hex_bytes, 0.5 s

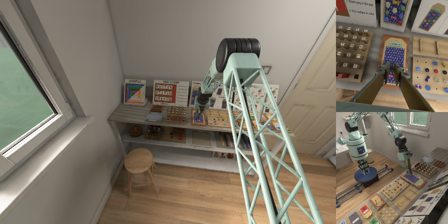R 294 753 984, 6 92 39, 99 0 -14, 17. Base. Camera 821, 0 59 81, 100 0 0

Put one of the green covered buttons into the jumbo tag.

76C6DF806800800800ED0800800800
